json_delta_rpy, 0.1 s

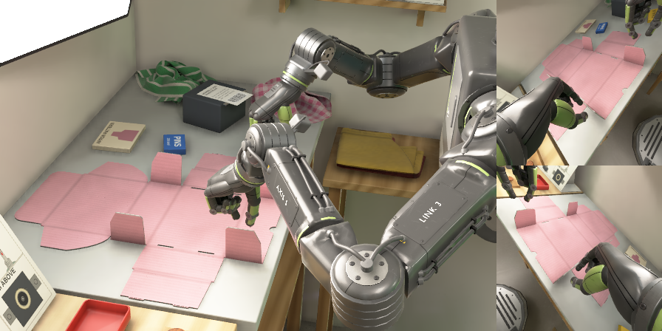R 425 -120 105, -13 15 -98, 90 43 -5, 6, tips 15 32 124, 16 62 125, 7 44 74, -10 40 66, -21 39 60. L 436 141 108, -15 -15 -98, -88 48 6, 7, tips 15 -31 125, 15 -62 126, 7 -44 75, -10 -40 66, -22 -40 59. Base. Camera 232 1291 856, 15 -86 -48, -98 -19 3

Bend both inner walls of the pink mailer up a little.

{"right": {"position": {"x": 12.8, "y": -23.4, "z": -0.9}, "rotation": {"roll": -2.0, "pitch": -0.3, "yaw": -3.3}}, "left": {"position": {"x": 14.2, "y": 22.2, "z": -1.2}, "rotation": {"roll": 1.8, "pitch": -1.0, "yaw": 3.5}, "grip": 0.07}}
